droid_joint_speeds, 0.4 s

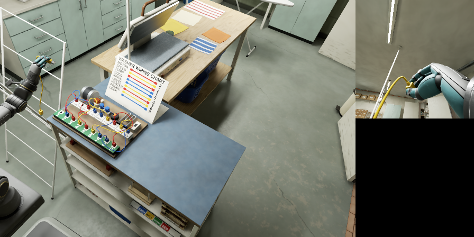R joints -23 -19 -11 114 18 -40 3, 509 55 1455, 97 23 -3, 12 -39 91, 12, tips 13 28 105, 18 53 105, 3 52 106. Torso joints 574. Base. Camera -67 -816 2156, 63 25 -73, 48 -87 12

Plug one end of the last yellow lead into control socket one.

[0.00, 0.00, 0.00, 0.00, 0.00, 0.00, 0.00, 1.00, 0.000, 0.000, 0.000, 0.000, 0.000, 0.000, 0.000, 0.000, 0.000, 0.000, -0.002, 0.014, 0.000]
